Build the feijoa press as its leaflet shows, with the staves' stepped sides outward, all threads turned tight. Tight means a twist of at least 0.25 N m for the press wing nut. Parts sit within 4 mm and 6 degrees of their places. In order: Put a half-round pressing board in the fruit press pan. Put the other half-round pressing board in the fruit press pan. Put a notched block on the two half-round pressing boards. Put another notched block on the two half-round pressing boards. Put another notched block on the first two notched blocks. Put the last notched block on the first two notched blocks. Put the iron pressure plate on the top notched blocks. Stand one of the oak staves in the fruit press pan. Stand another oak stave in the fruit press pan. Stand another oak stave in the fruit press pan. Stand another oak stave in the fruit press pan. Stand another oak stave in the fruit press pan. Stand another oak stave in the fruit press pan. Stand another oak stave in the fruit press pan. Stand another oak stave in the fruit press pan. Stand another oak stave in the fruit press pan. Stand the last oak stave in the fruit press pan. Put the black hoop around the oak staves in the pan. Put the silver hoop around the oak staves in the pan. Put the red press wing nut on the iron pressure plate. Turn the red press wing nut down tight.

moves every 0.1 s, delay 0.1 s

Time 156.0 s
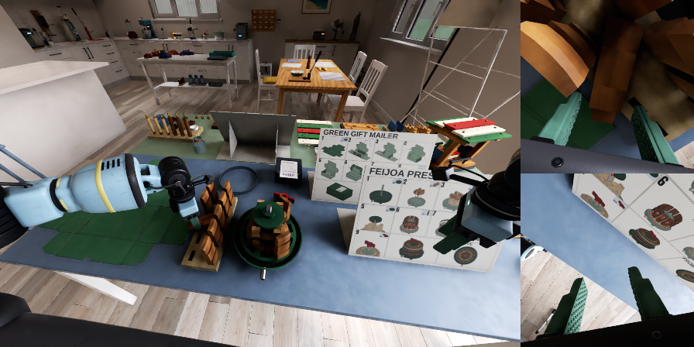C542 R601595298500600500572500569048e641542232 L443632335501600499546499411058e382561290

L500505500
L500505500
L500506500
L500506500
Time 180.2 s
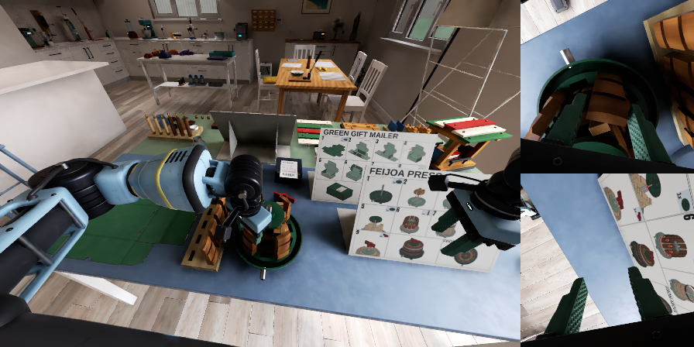C542 R601595299500600500534500594048e641542233 L492613312500600500428500570048e415559307

L490463508500494500500
L479459518500486500484
L465475530500476500500e470483492
L453499539500468500500
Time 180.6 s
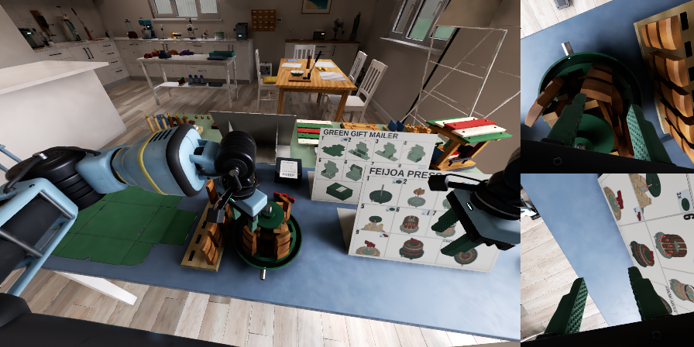C542 R601595299500600500534500594048e641542233 L485598317500600500419500559036e407552306

L450515542500467500500
L455522538500470500500
L472524524500480500500
L488522510500491500500
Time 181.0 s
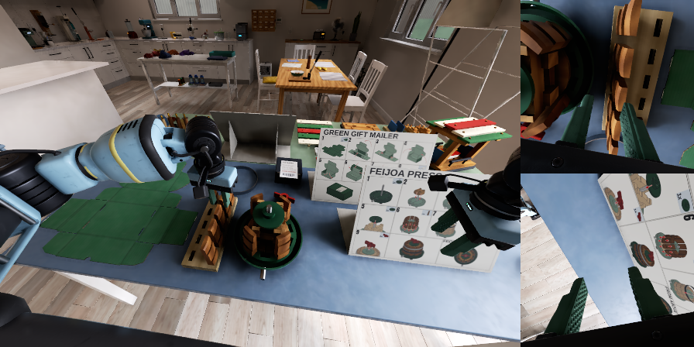C542 R601595299500600500534500594048e641542233 L465606334500600500401500515032e396555300

L497514503
hold
hold
hold
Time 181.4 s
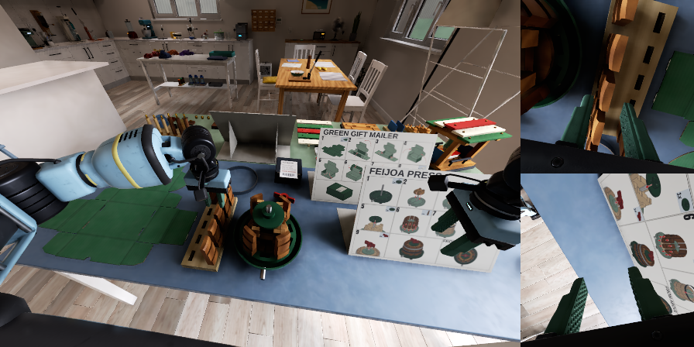C542 R601595299500600500534500594048e641542233 L464610335500600500401500513032e395557300

L501505500
L501511500
L501519500
L501524500
L501521500
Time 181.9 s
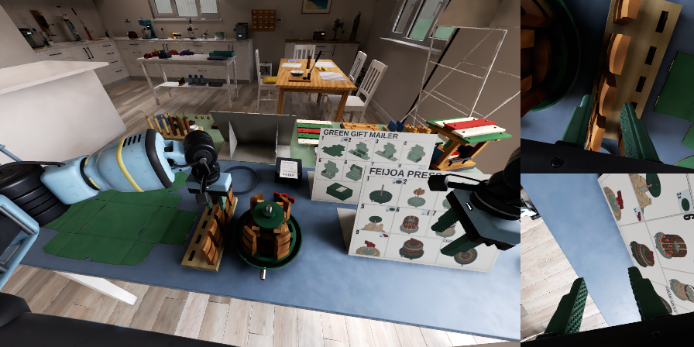C542 R601595299500600500534500594048e641542233 L465617335500600500401500513032e396560299

L500514500
L500507500
hold
hold
